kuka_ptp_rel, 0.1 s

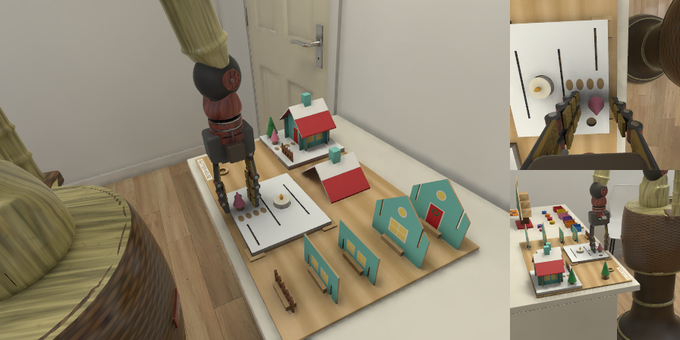R joints -33 8 41 117 0 15 110, 343 203 49, 0 0 -100, -97 -22 1, 52. Torso joints 249. Camera 338 -312 475, 8 82 -57, 98 -17 -11

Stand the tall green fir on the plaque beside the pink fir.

PTP_REL {A1 -0.14, A2 -1.52, A3 -0.99, A4 0.84, A5 0.00, A6 1.65, A7 0.14}
